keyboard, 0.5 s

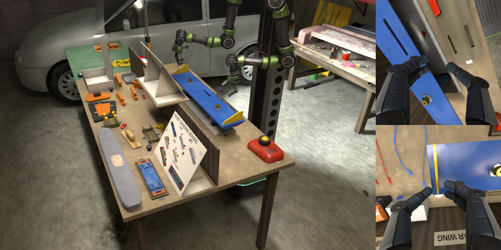R -79 949 2356, 5 100 -3, 43 -5 -90, 23, tips 0 -21 145, 12 19 147, -12 19 146. L 251 1011 1955, -37 93 4, 91 37 -19, 32, tips 0 25 145, 12 -24 147, -12 -24 146. Base. Camera 1154, -1 54 84, 100 1 0

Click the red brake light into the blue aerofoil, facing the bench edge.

L> d1 f35 w97 i5 q15 l10 x1
